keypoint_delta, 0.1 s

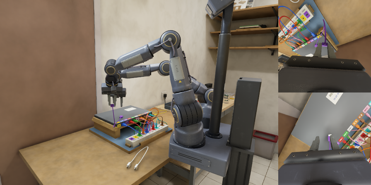R -136 337 1167, 2 97 26, 100 0 -5, 36. L -148 273 980, -5 94 34, -99 0 -15, 19. Base. Camera 543, 0 21 98, 100 -2 0

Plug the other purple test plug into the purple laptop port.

R499500500500500499500500498 L500500501518501502481501497
